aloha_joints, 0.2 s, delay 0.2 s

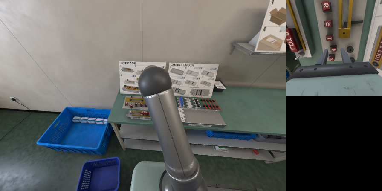R joints -40 37 -33 99 24 52 84, 552 139 55, 0 0 -100, 100 4 0, 42. Torso joints 458. Camera 14 158 652, 71 7 -70, 9 -100 0
[-0.694, 0.638, -0.581, 1.730, 0.424, 0.903, 1.466, 0.38, 0.458]

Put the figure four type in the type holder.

[-0.688, 0.648, -0.572, 1.742, 0.432, 0.881, 1.457, 0.38, 0.458]
